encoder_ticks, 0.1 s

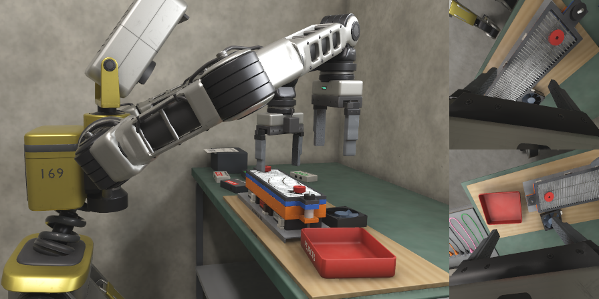R joints 126 42 -101 79 -66 108 -144, 468 -257 1077, 0 0 -100, -2 100 0, 110. L joints 116 2 -95 72 116 -94 6, 433 -52 1001, 0 0 -100, 90 44 0, 108. Torso joints 302. Base. Camera 89 -1013 1195, 21 96 -16, 98 -21 1
3480,2531,897,2946,1292,3274,413,110,3364,2067,962,2870,3367,981,2120,108,302,0,0,2048

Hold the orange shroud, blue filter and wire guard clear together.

3479,2531,897,2946,1292,3275,414,110,3339,2043,984,2849,3338,971,1897,108,302,0,0,2048
